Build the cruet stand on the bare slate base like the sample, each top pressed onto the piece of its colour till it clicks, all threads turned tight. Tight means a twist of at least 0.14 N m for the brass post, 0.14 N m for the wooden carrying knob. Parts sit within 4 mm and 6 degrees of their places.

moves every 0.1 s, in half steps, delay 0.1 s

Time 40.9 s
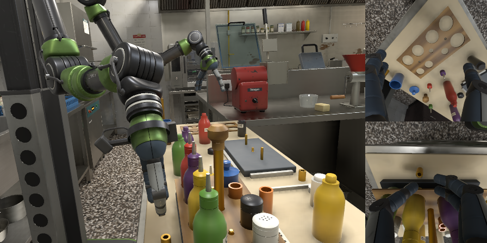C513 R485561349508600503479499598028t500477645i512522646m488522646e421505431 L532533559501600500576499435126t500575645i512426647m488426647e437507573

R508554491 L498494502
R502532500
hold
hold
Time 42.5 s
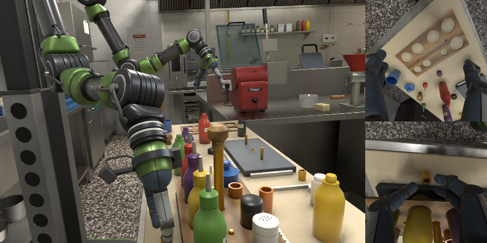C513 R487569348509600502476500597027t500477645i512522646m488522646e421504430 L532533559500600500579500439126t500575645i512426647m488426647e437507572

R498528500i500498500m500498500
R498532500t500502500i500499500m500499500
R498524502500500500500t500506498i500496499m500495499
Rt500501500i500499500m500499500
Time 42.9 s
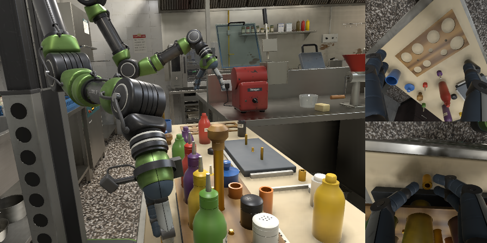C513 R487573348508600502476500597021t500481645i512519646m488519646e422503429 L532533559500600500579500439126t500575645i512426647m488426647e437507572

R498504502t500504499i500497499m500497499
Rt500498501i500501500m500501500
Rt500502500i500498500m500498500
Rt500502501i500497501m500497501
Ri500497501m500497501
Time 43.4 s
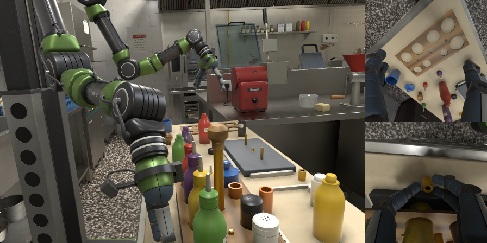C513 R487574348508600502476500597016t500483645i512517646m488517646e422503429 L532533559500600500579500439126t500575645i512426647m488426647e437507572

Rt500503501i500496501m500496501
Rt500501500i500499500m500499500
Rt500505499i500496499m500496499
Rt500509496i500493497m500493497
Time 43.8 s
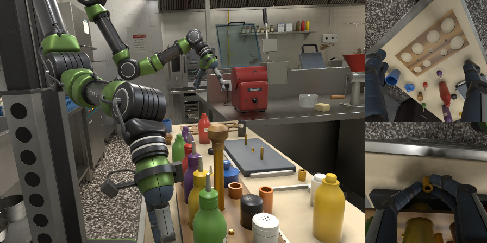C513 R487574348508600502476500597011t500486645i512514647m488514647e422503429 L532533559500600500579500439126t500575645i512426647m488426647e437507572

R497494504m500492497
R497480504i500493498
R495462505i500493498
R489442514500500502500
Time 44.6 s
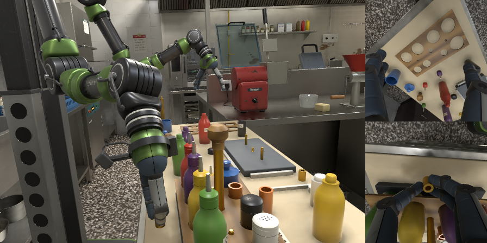C513 R482560357505600501477500597007t500488644i512512646m488512646e418507436 L532533559500600500579500439126t500575645i512426647m488426647e437507572

R485436627498506510500
R499444638499506508500
R509450641499506504500
R519456643500506502500
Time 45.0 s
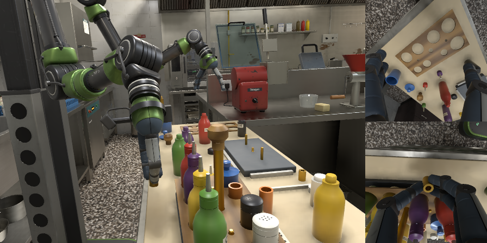C513 R481552375501600500480501598006t500488644i512512646m488512646e412511447 L532533559500600500579500439126t500575645i512426647m488426647e437507572

R527462642500506502500
R542470639
R559476634
R581486619502498500500
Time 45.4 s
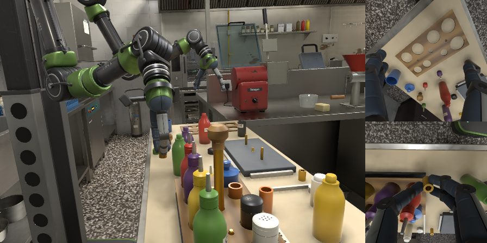C513 R489546399501600499482501598006t500488644i512512646m488512646e410513454 L532533559500600500579500439126t500575645i512426647m488426647e437507572

R597496608502496500500
R607508597502494500500
R612518596502492500500
R608530595502490500500
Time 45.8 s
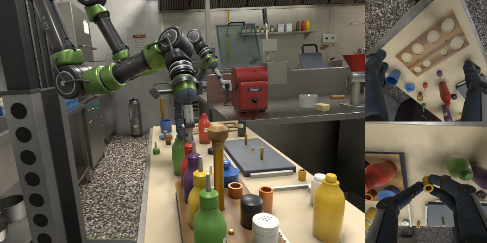C513 R503547413500600499480501598006t500488644i512512646m488512646e419511455 L532533559500600500579500439126t500575645i512426647m488426647e437507572

R603538598502490500500
R595544599500490500500
R587544596500490498500
R571540583500490498500
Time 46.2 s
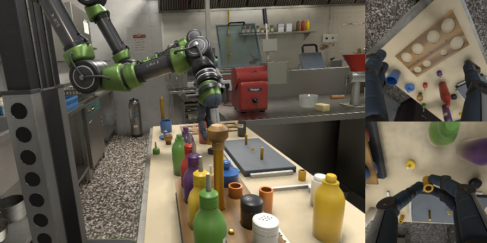C513 R521555430499600500474500597006t500488644i512512646m488512646e430507458 L532533559500600500579500439126t500575645i512426647m488426647e437507572

R554532566
R533520542
hold
R505502507500498498500
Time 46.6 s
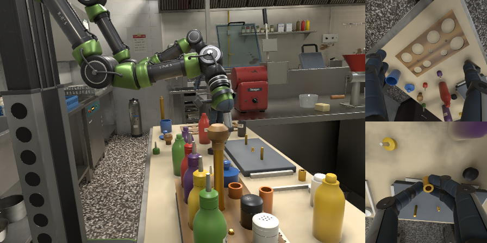C513 R527558436500600500472500596006t500488644i512512646m488512646e435505460 L532533559500600500579500439126t500575645i512426647m488426647e437507573

R500498502
hold
hold
hold
R498498500
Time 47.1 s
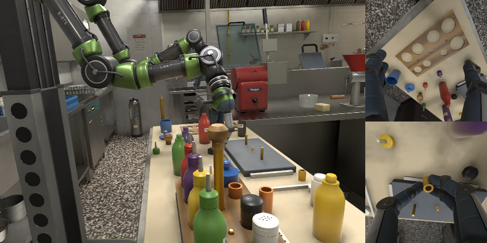C513 R527558437500600500471500596006t500488644i512512646m488512646e435505460 L532533559500600500579500439126t500575645i512426647m488426647e437507573

R498498498
hold
hold
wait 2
B500497501
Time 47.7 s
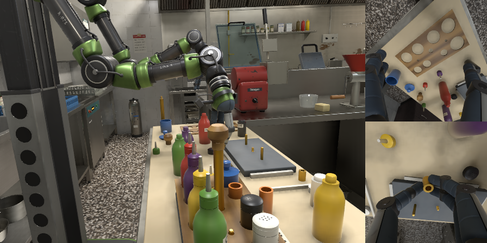C513 R527558436500600500471500596006t500488644i512512646m488512646e435505460 L532533559500600500579500439126t500575645i512426647m488426647e437507573

B502489504
B504477509
Rt500507497m500493497 B505465513
R498504488 B506454516
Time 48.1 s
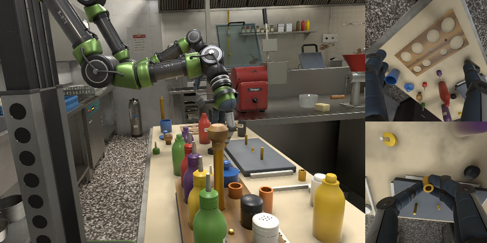C513 R529558434501600499469501595006t500488644i512512646m488512646e437505453 L531533557500600499580499440126t500575645i512426647m488426647e436507565

B508447519
B509442521
B509441522
B509442522
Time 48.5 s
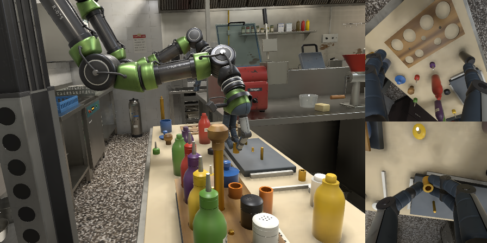C513 R536559417500600500464500593006t500488644i512512646m488511646e444505432 L531532540500600500583500445126t500575645i512426647m488426647e436507544

L497500506 B509446520
B508452518
B506460515
B504470511
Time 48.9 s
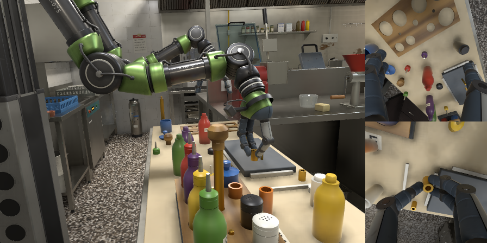C513 R545559403500600500458500591006t500488644i512512646m488511646e451505414 L533533525500600500587500450126t500575645i512426647m488426647e436507526

B503482506
hold
hold
R498474510 B500500500
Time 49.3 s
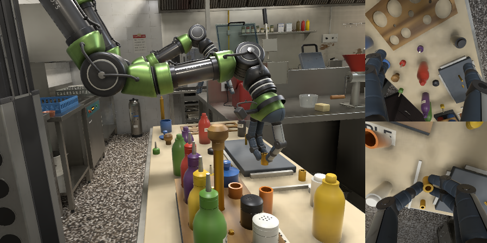C513 R547559400500600500457500590006t500488644i512512646m488511646e452505411 L533532522500600500587500451126t500575645i512426647m488426647e437508522

R500452512
R508438526
R514438551
R522450585502498500500
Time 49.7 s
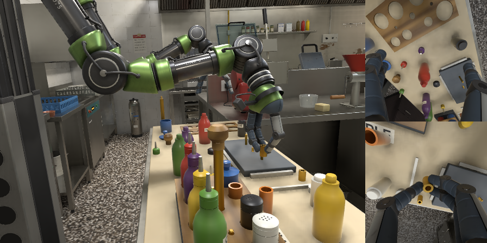C513 R547552403501600500457500590006t500488644i512512646m488511646e454504412 L533533523500600500587500451126t500575645i512426647m488426647e437507522

R528464612504498499500
R531480629507498497500
R529494631511498494500
R524518610513498492500
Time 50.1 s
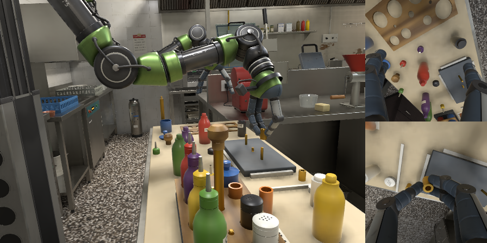C513 R552547420501600502456499590006t500488644i512512646m488511646e459500418 L533533523500600500587500451126t500575645i512426647m488426647e437507522

R519538580513498492500
R510554546
R504556523507500497500
R498542510
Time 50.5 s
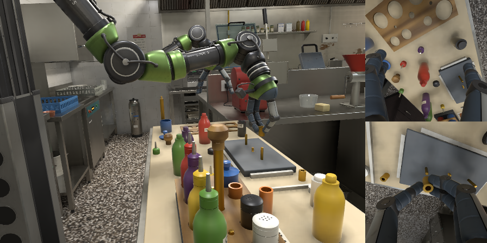C513 R555553433505600508455495589006t500488644i512512646m488511646e461499421 L533533523500600500587500451126t500575645i512426647m488426647e437507522

hold
hold
hold
hold
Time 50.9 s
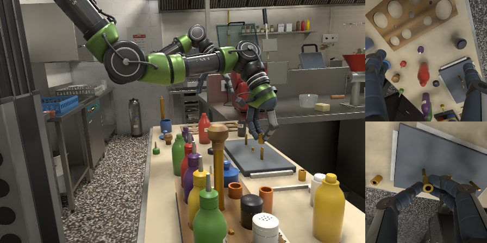C513 R555557434505599509455494589006t500488644i512512646m488511646e461499421 L533533523500600500587500451126t500575645i512426647m488426647e437507522

R498498498
hold
R499500494
R498502489
R498504489
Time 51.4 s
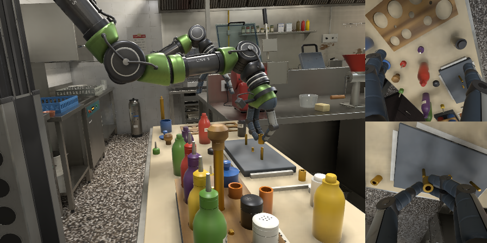C513 R555557433505599509455494589006t500488644i512512646m488511646e461499421 L533533523500600500587500451126t500575645i512426647m488426647e437507522

R497502493
hold
hold
R498506498
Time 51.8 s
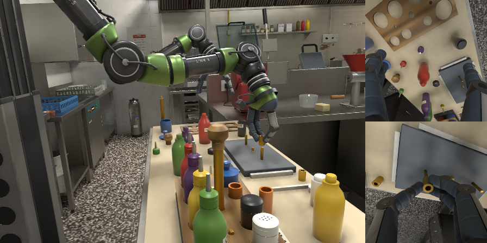C513 R555558432505599509455494589006t500488644i512512646m488511646e461499421 L533533523500600500587500451126t500575645i512426647m488426647e437507522

R498514498
R498520498
R498520500
R496514499
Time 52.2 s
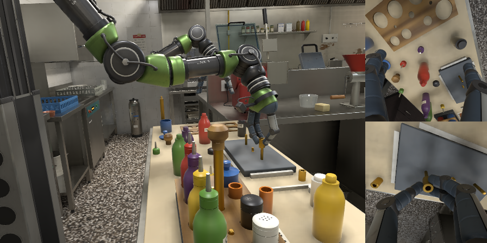C513 R555561432505599509455494589006t500488644i512512646m488511646e461499421 L533533523500600500587500451126t500575645i512426647m488426647e437507522

hold
hold
hold
hold
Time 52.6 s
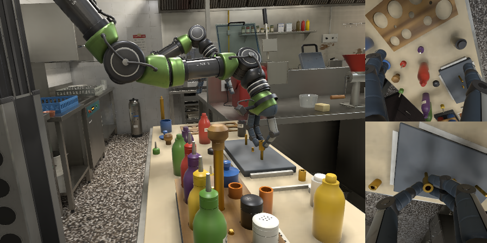C513 R555562432505599509455494589006t500488644i512512646m488511646e461499421 L533533523500600500587500451126t500575645i512426647m488426647e437507522

R498518500
R498534498
R496542497
R496538497
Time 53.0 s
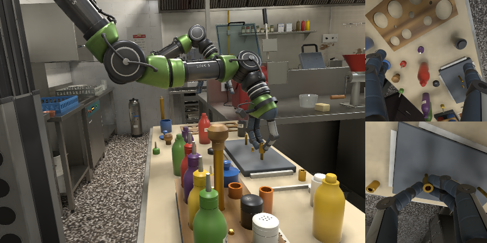C513 R556566432505599509455494589006t500488644i512512646m488511646e461499421 L533533523500600500587500451126t500575645i512426647m488426647e437507522

hold
R496514499
hold
hold
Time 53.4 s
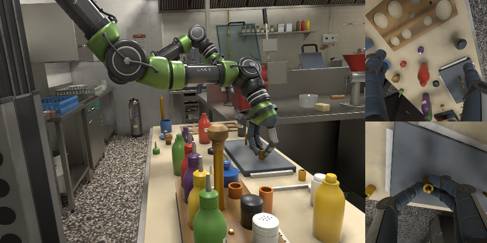C513 R556569432505599509455494589006t500488644i512512646m488511646e462498421 L533533523500600500587500451126t500575645i512426647m488426647e437508522

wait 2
Rt500503499i500496499m500496499
Rt500501500i500499500m500499500
R496498497t500499500i500502500m500502500
Rt500497500i500503500m500503500
Rt500496500i500504500m500504500
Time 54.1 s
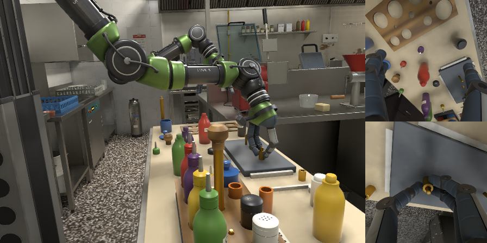C513 R555569432505599509455494589010t500486645i512513646m488514646e462498421 L533533523500600500587500451126t500575645i512426647m488426647e437508522

Rt500496500i500504500m500503500
R498498500502500498500t500498500m500503500
R498498500m500501500
Rt500498500i500501500m500502500
